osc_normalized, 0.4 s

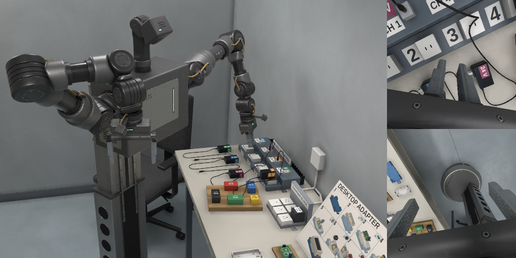R 331 -349 534, 0 0 -100, -77 -64 0, 110. L 191 621 142, 22 3 -98, 19 -98 2, 19. Base. Camera 1151 -1154 1179, -54 72 -43, 80 60 1

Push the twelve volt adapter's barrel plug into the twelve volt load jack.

[0.000, 0.000, 0.000, 0.000, 0.000, 0.000, -1.00, -0.044, -0.411, -0.033, -0.141, 0.482, 0.141, 0.66, 0.000, 0.000, 0.000]
